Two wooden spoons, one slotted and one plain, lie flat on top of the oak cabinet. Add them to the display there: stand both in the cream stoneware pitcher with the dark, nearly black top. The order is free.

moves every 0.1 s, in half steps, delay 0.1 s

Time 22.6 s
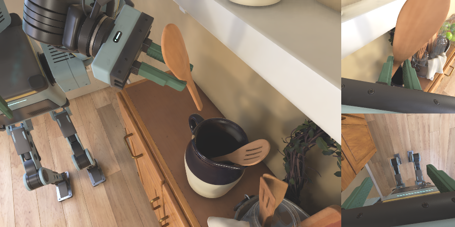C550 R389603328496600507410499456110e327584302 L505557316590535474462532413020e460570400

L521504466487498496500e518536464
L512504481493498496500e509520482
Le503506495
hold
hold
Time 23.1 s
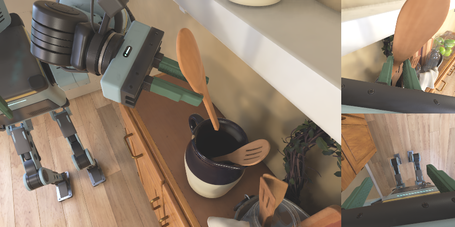C550 R389603328496600507410499456110e327584302 L510556308592528472466524409020e463576392

L507522504
L516542508
L530562511502500505500
L540574509504500511500e534534517
L547576505505500513500e532538511
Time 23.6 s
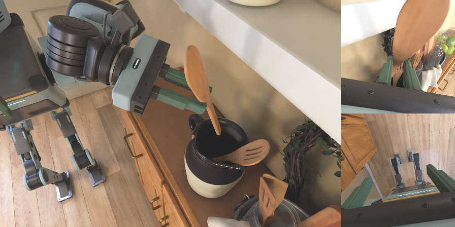C550 R389603328496600507410499456110e327584302 L513564310592529473465524409020e467579395

L548574502504500515500
L544570502503500517500
L539568502503500521500
L535568502504500524500
L528566503503500526500e513526495
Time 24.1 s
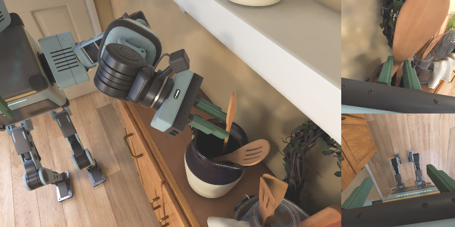C550 R389603328496600507410499456110e327584302 L526586310585546474461520410020e474589397

L519564507502498528500e513526495
L509562509501498530500e511520496
L500556509502498528500e508516502
L495550511502498523500e509516504
L493536510502498519500
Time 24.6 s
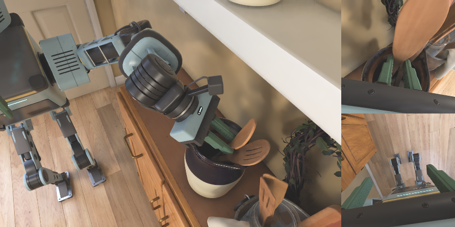C550 R389603328496600507410499456110e327584302 L530602312572565476458512410020e477593396

L492526507502500514500
L494512504
hold
hold
hold
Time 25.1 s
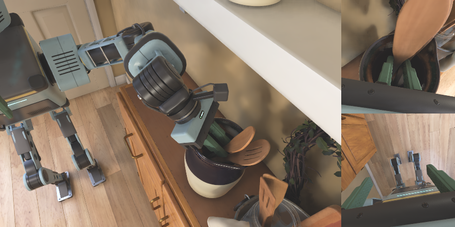C550 R389603328496600507410499456110e327584302 L528608314565572476458508410020e478595397

L502502501500498500513
hold
L500502500500500500500
hold
L496490503
L491476505
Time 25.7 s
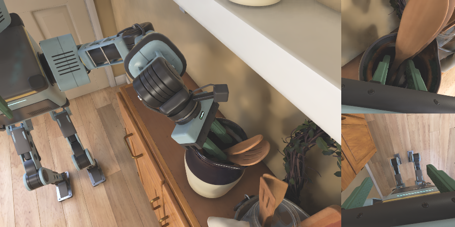C550 R389603328496600507410499456110e327584302 L528608314565573477458509410033e478595397

L481456506
L471436508
L462424510e481470493
L450426511
L434442507500500500540
